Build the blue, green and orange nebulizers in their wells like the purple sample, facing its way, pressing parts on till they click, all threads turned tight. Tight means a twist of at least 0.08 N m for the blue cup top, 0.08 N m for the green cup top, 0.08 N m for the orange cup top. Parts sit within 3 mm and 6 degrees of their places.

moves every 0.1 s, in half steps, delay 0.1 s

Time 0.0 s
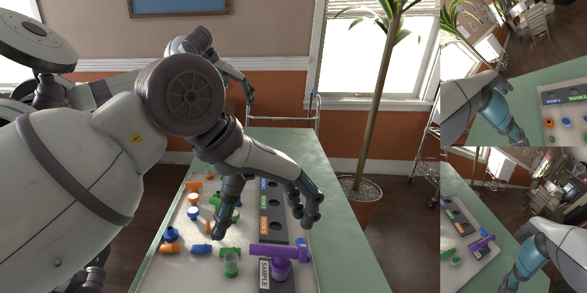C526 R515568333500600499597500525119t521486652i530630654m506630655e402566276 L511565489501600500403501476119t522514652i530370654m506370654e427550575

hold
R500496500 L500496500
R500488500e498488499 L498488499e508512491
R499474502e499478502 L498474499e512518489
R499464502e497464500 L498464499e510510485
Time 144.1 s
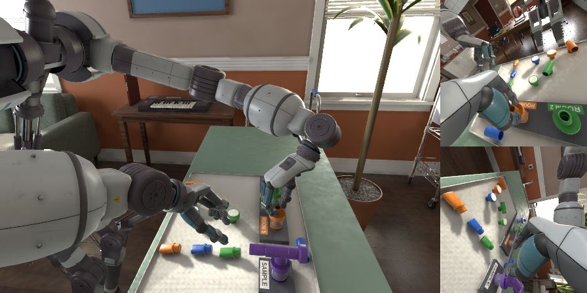C526 R499607371563577490516500599024t521527653i522589655m509554593e384523282 L540618405500600500588499547022t523465653i531423654m505421654e488545487

L497500500497424500500t499501500i499497500
L497500500497418500500
L497500500497418500500e492510612
L497500500497418500500
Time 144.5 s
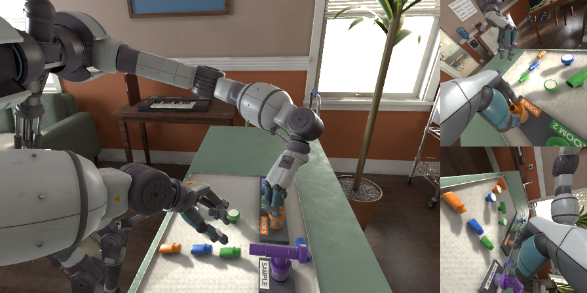C526 R499607371563577490516500599024t521527653i522589655m509554593e384523282 L539618405501600501551499586030t522467653i530417654m506417654e488548508

L497500497497418500500
L495500496496424499500e494482575
L497500497496432499500
L498500499498436499500
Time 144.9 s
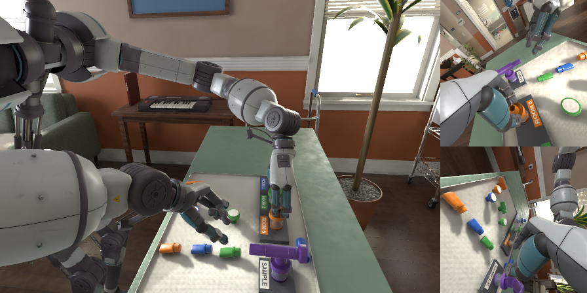C526 R499607371563577490516500599024t521527653i522589655m509554593e384523282 L539618404500600501498499600030t522467653i530418654m506417654e487546526

L497500497498438499500t499500500e496490530
L497500497498438499500
L498502499498438499500
L500500497498436499500
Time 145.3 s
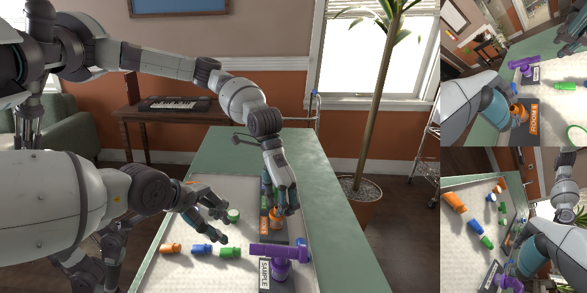C526 R499607371563577490516500599024t521527653i522589655m509554593e384523282 L538618404500600500455500589030t521467653i530418654m506417654e486543532

L500502497500434500500
L500502497501428498500
L503500497501422498500e498532465
L501500496501418498500
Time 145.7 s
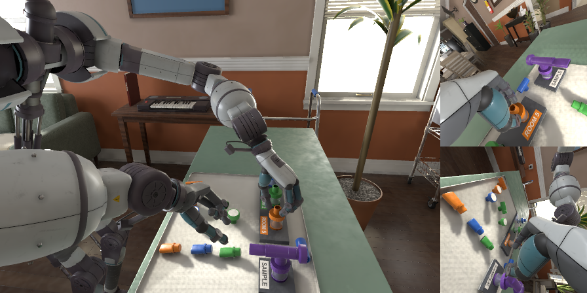C526 R499607371563577489516501599024t521527653i522589655m509554593e384523282 L539618404499600499418500557030t521467653i530418654m506417654e485548531

L503500497503416497500
L500502497504418498500e501528426
L503502497503418500500
L503500497503418500500e499520412
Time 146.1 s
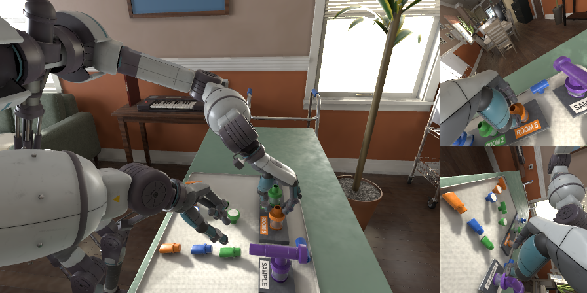C526 R499607371563577489516501599024t521527653i522589655m509554593e384523282 L539618403500600498400500501030t521467653i530418654m506417654e485554520

L501504498503416500500
L501498498504416498500
L500502500504424501500e489520409
L498502499504444501500
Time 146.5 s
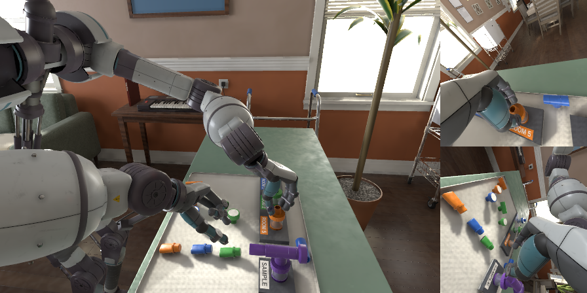C526 R499607371563577489516501599024t521527653i522589655m509554593e384523282 L540618403501600498417499445030t521467653i530418654m506417654e484560502

L500500500504466501500
hold
L499500502503496500500
hold
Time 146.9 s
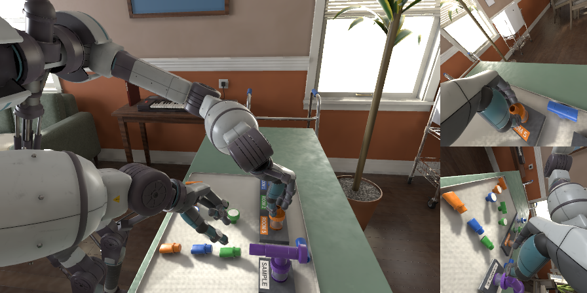C526 R499607371563577489516501599024t521527653i522589655m509554593e384523282 L540618403500600499430500428030t521467653i530418654m506417654e482562492

L500502500500500500500
Lt500499500i500501500m500501500
Lt500496500i500504500m500504500
hold
Lt500496500i500504500m500504500
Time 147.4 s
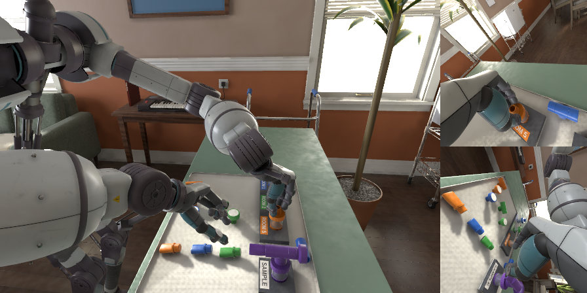C526 R499607371563577489516500599024t521527653i522589655m509554593e384523282 L540618403501600499430500428025t521465653i530420654m506419654e482562492

Lt500497500i500504500m500504500
Lt500497500i500504500m500504500
Lt500497500i500504500m500504500
Lt500497500i500502500m499504500
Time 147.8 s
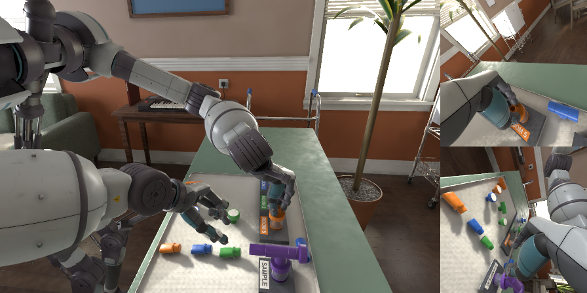C526 R499607371563577489516501599024t521527653i522589655m509554593e384523282 L540618403501600499430500428017t521461653i530424654m506424654e482562492

Lt500501500i500499500m499504500
Lm500505500
Lt500494499i500505499m500501500
Lt501483495i500511497m501502498
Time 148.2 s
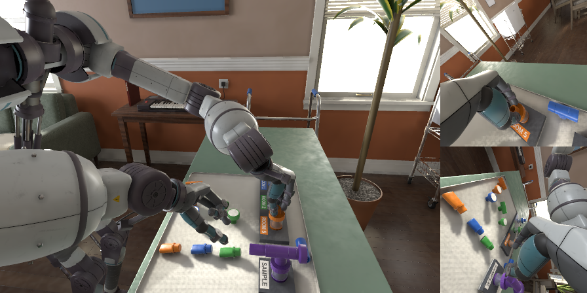C526 R499607371563577489516501599024t521527653i522589655m509554593e384523282 L540618403501600499430500428016t521463653i530424655m506428655e482562492

L500500500500502500500
L500500500500512500500t502483495i499510497m500505498
L500502500500526500500t502483495i499511496m500506497
L500502500500542500500i499512496m500507497e510486544
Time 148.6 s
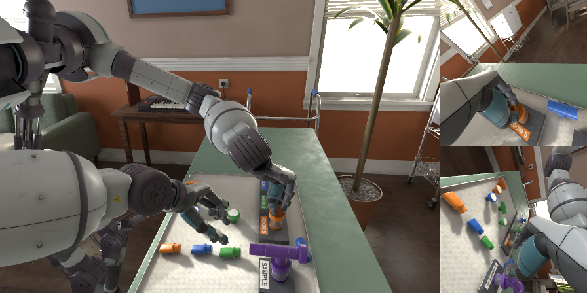C526 R499607371563577490516500599024t521527653i522589655m509554593e384523282 L540618403501600500426500432012t521459652i530426654m506426654e483561493

L498504499500554500500t503481494i500513495
L500506500499568502500t503478493i500514495m501507497
L497508500499578502500t503476492i499516494m501508497e507478586
L497508503499582502500t503475491e507474590
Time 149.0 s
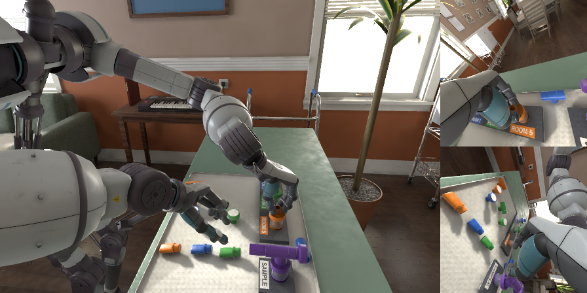C526 R499607371563577490516500599024t521527653i522589655m509554593e384523282 L540619403501600500405501468011t521458653i531427654m506427654e484559504

L497508503499582502500e502476587
L497508503497582500500e498478581
L497508503496584502500e498476576
L497508503497584503500e500472564
